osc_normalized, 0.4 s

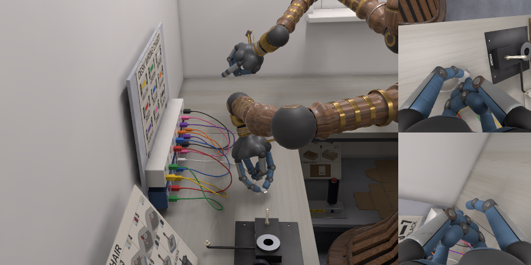R 732 -322 245, 73 -26 -63, -59 22 -78, 0, tips 0 27 136, 17 0 179, 0 -26 93, -17 0 178. L 564 200 53, -28 36 -89, -56 69 45, 0, tips 0 -27 137, 16 0 177, 0 26 94, -15 -1 176. Base. Camera 508 1443 962, 17 -86 -49, -98 -17 -6

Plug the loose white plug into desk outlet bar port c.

[0.000, -0.002, -0.001, 0.000, 0.000, 0.000, 1.00, 0.000, 0.000, 0.000, 0.000, 0.000, 0.000, 0.000, 0.000, 0.000, 0.000, 0.000, 0.000, -0.160, -0.266, -0.116, -0.003, -0.006, -0.036, 1.00, 0.000, 0.000, 0.000, 0.000, 0.000, 0.000, 0.000, 0.000, 0.000, 0.000, 0.000, 0.000, 0.000, 0.000, 0.000]
